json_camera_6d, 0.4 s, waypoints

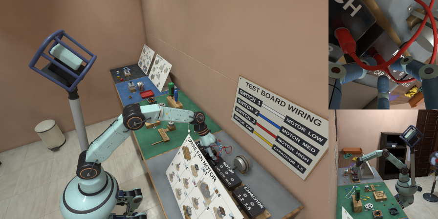R 297 267 964, 47 87 13, 50 -15 -85, 24, tips 0 -20 147, 17 10 147, -17 10 147. Base. Camera 899, -9 -80 -59
{"arm": {"position": [0.297, 0.267, 0.964], "rotation": [0.722, -0.469, 0.509, 0.504, -0.147, -0.851], "gripper": 0.024, "thumb": [0.000, -0.020, 0.147], "index": [0.017, 0.010, 0.147], "middle": [-0.017, 0.010, 0.147]}, "base": [0.000, 0.000, 0.000]}

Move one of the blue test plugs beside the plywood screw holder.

{"arm": {"position": [0.270, 0.200, 0.939], "rotation": [0.615, -0.405, 0.677, 0.645, -0.235, -0.727], "gripper": 0.029, "thumb": [0.000, -0.023, 0.147], "index": [0.020, 0.012, 0.147], "middle": [-0.019, 0.012, 0.147]}, "base": [0.000, 0.000, 0.000]}
